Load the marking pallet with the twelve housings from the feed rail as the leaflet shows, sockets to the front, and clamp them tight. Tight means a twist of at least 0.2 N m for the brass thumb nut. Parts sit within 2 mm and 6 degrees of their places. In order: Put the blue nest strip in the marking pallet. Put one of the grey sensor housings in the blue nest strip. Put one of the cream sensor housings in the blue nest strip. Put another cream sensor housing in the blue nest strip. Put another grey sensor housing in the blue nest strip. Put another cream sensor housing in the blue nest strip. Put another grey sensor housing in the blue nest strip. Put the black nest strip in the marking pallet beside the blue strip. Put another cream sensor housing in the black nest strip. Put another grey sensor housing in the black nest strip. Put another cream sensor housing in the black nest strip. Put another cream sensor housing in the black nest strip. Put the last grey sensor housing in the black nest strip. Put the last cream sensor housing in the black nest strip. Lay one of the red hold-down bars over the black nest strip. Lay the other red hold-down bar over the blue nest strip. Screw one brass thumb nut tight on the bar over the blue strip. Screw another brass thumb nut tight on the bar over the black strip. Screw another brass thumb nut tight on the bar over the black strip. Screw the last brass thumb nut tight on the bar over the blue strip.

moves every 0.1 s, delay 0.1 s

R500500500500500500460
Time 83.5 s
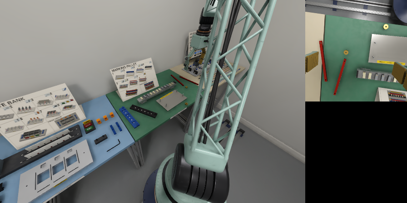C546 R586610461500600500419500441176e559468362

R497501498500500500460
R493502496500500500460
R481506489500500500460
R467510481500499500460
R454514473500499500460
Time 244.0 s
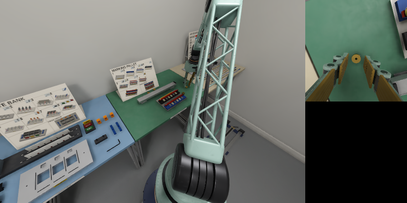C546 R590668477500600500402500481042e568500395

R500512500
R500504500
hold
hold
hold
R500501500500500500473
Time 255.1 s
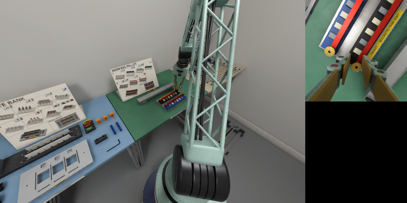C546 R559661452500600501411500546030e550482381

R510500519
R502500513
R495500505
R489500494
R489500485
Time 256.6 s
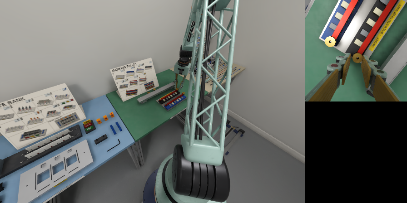C546 R562661458500600500411500546030e552485384

R490500494
R489500485
R488500481
R490500481
R497500487
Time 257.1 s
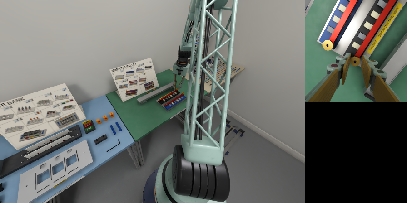C546 R559661454501600500412500547030e549483383

R505499495
R511500506
R512500514
R512501519
R509501518
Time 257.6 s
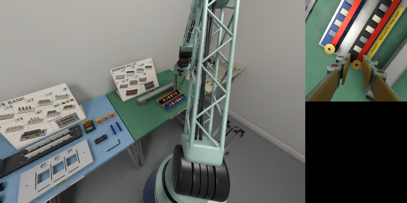C546 R561661454500600500411500546030e551483382

R502500514
R495500506
R490500494
R491500487
R495500489
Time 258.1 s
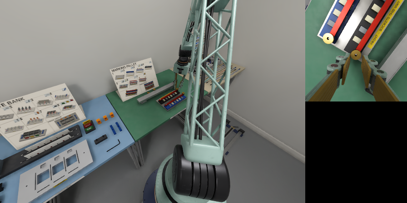C546 R561661458500600500412500547030e550485385

R500500494
hold
hold
hold
R498500501
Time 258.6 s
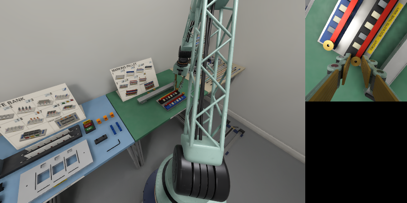C546 R560661455500600500412500547030e550484383

R495500501
R493501494
R492501487
R496501486
R503500493
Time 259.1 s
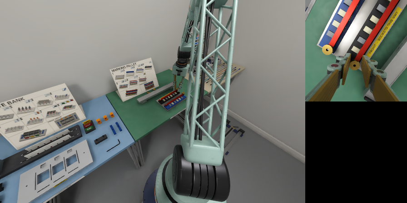C546 R558662452501600500412500547030e549483382

R510500504
R512500513
R512501518
R511501520500500500500
R504501515
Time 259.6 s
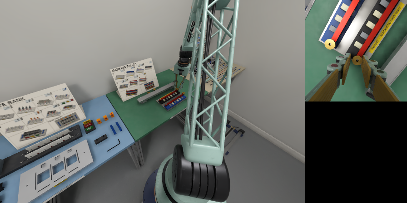C546 R562661456499600500411499546030e551484383

R497501508
R490500496
R490499487
R493499487
R499500492
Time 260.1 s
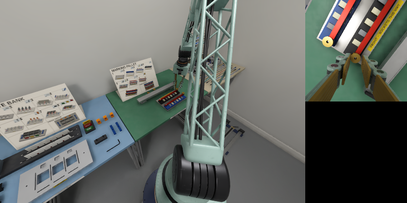C546 R560662456500600501411500546030e550485384

R502500497499500501470
hold
hold
hold
hold
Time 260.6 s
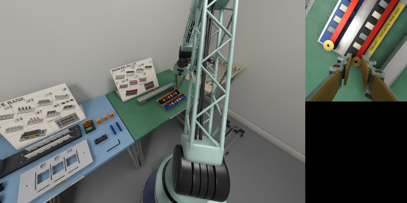C546 R560662455500600500411500546023e551484383

hold
R500500500500509500500
R500500500500524500500
R500500500500534500500
R500500500500538500500
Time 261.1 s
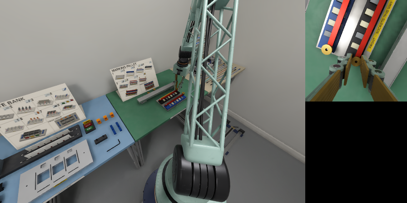C546 R560662455500600500423500564023e551484383

R500500500500539500500
R500500500500540500500
R500500500500531500500
R500500500500517500500
hold
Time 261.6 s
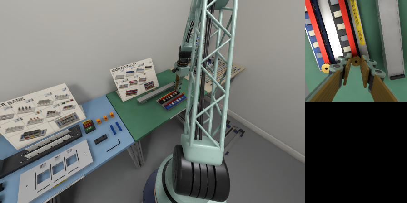C546 R560662455500600500473500596024e550484383

hold
R500500500500518500500
R500500500500535500500
R500500500500543500500
R500500500500542500500
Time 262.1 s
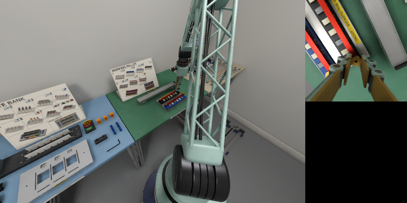C546 R560662455500600500506500600024e550484383

R500500500500531500500
hold
hold
R500499500
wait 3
R500498500
hold
hold
R500498500500500500514
hold
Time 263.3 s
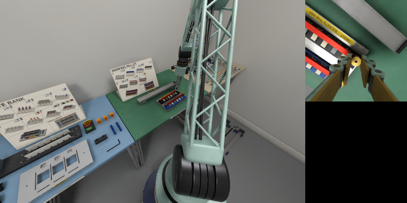C546 R560662455500600500539500592023e550484383

hold
hold
R500499500
R500495500
R500488500
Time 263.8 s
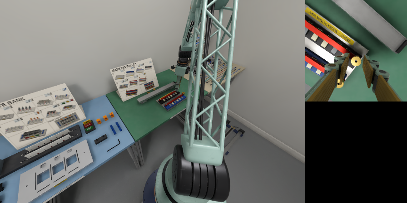C546 R560661455500600500539500592038e550484383

R500480500
R498479500500498500500
R493486501500491500500
R485496504500480500505
R476500506500468500500
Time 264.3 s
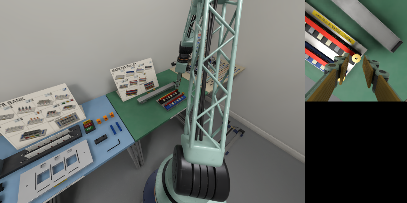C546 R559653455500600500534500594038e549479379

R469500507500459500500
R465500507500454500500
R464500507500452500500
R464500507500452500500
R464500508500452501500
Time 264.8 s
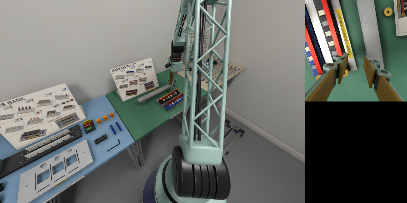C546 R543653459501600500463500593042e540480380

R464500508499452501500
R465500508500452501500
R464500507500453501500
R464500507500453501500
R464500508500452501500
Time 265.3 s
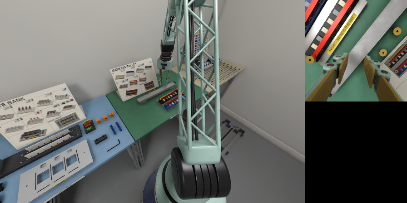C546 R525653463501600500405501531042e529482382

R465501508500453501500
R466500508500455501500
R471503506500461501500
R480509504501473501500
R490516502501485501500
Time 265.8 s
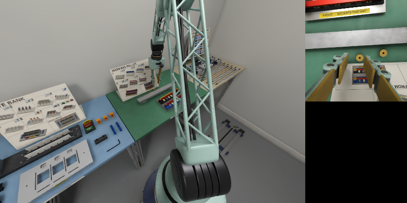C546 R507653466501600499412501452043e518485384

R496523501
R499522500
R500515500
R500506500
hold
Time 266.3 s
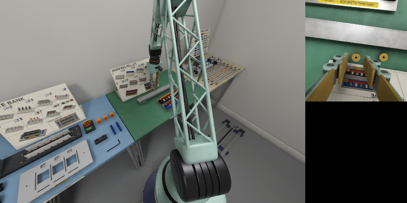C546 R504663467501600500419500441042e516490389

R500501500
hold
hold
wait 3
R500501500
hold
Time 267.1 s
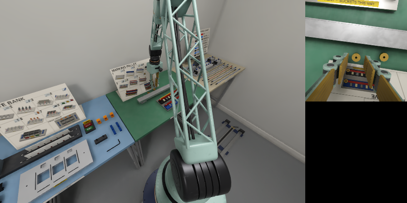C546 R504663467500600500419500441043e516490389

hold
hold
R500503500
R500508500
R500516500
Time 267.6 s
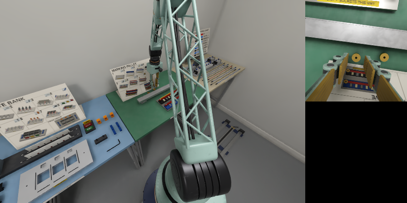C546 R504664467500600500419500441043e516491390

R500521500
R500519500
R500511500
R500504499
hold
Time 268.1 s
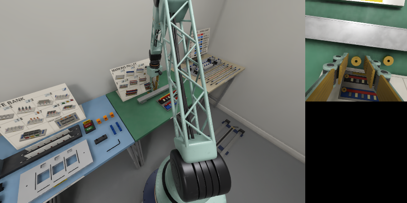C546 R504672467500600500419500441043e516495394

hold
hold
R500500500500500500472
hold
hold
hold
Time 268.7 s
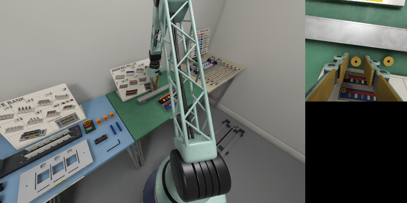C546 R504672467500600500419500441033e516495394

hold
hold
R500498500
R500495500
R500485500
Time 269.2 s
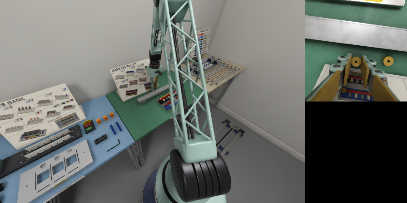C546 R504672467500600500419500441024e516495393

R500472500
R502463492500498500500
R504462481499495500500
R508470465499492500500
R512481450499489500500
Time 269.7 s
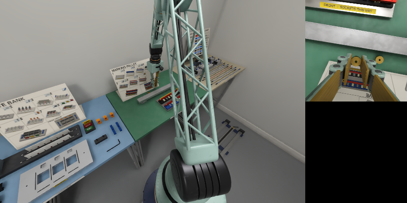C546 R505657462500600501422501437024e517486385

R514492439499486500500
R515497435498485500500
R514499438497486499500
R513500445497487499500
R509504459497490499500
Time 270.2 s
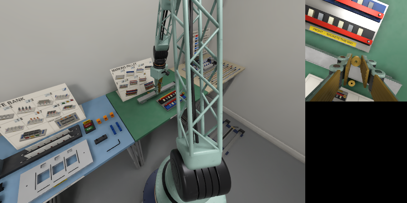C546 R512653431500600503440502420024e521470367

R506510477497495500500
R502513491
R501512498
R500507500
R500504501
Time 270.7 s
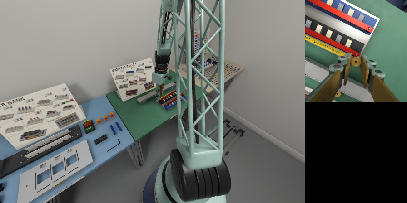C546 R515658422500600500445500416024e523469366

hold
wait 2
R501500499
R503500498
R505500497
R507500496
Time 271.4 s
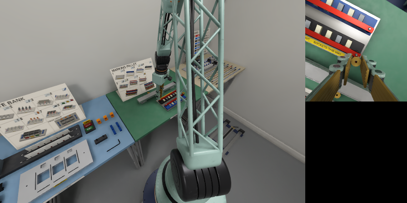C546 R515658422500600500445500416024e523470367

R506501496
R504501497
R501503499499499499500
R500504500
R500504500
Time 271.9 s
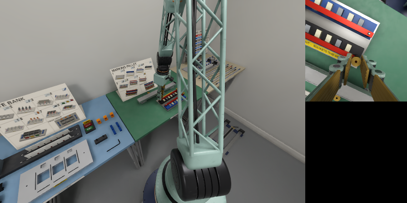C546 R517659421500600500446500416024e524469367

R500503500
R500502500
R500502500500501500500
R500501500500504500500
R500501500500510500500
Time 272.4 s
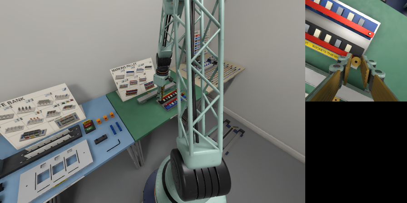C546 R517660421500600500446500416024e524470368

R500501500500523500500
R500501499500535500500
R500501500500541500500
R500501500500542500500
R500501500500542500500
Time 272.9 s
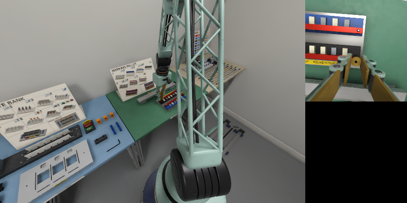C546 R517660420500600500414500449024e524470368

R500501500500542500500
R500501500500540500500
R500501500500530500500
R500501500500518500500
R500501500500508500500
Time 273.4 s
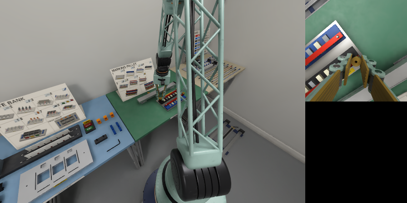C546 R517660420500600500401500515024e524470368

hold
hold
R501501500500500500510
R501501500500500500506
hold
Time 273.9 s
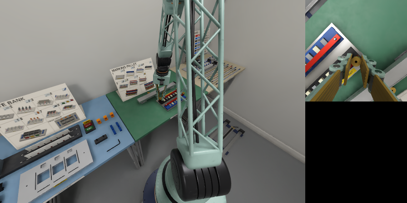C546 R517660420500600500403500522024e524470368

hold
R498500500
R495499501
R494499498
R495500489
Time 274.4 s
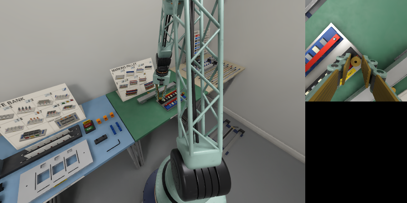C546 R516661421500600500403500522030e523471368

R498500485
R503500488
R508500500
R509500510
R507500518
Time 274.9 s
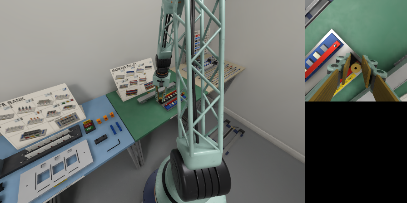C546 R517661417500600500402500522031e523469366

R507500522
R503500520
R498500512
R493500501
R491500490
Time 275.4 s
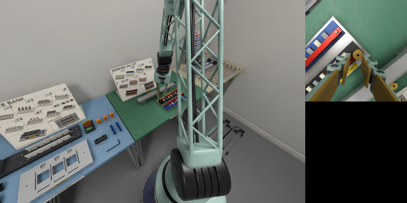C546 R518661425500600499403500522030e524472370

R493500482
R494500478
R497500481
R502500488
R507500499
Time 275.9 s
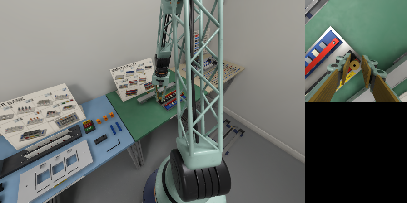C546 R516661417501600500402501522030e522470366

R509501510
R507501518
R507500522
R504500520
R498500512
